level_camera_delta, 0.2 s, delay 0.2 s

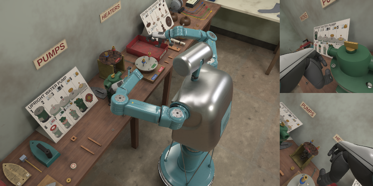R 85 1013 1393, -40 90 15, -85 -43 32, 32, tips 16 14 109, 16 80 109, 6 43 75. L -166 1174 1084, -23 92 32, 88 6 47, 5, tips 18 -33 106, 18 -62 108, 6 -44 75. Base. Camera 1347, 0 74 67, 100 0 0

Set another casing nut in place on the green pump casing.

R500500500500500500501t500500500i499500500m501500499 L503488492500501500505t500504501i500497500 B500500500
